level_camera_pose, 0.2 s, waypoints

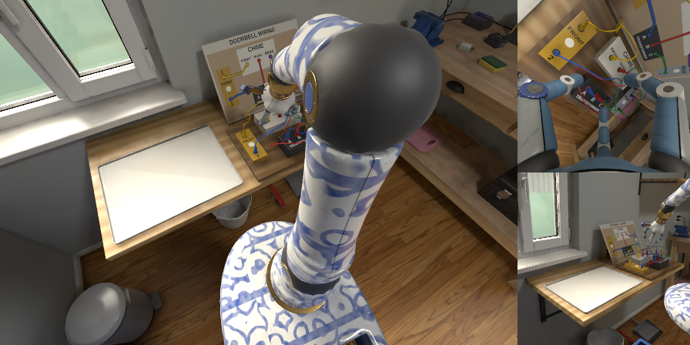R 48 495 556, -5 88 47, 64 -33 69, 67, tips 0 -41 144, 36 21 144, -36 21 144. Base. Camera 1539, 0 84 55, 100 0 0
R512624389495588547564467569067t500500500i500500500m500500500 B500500500

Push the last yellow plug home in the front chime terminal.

R512621382494583555564461566067
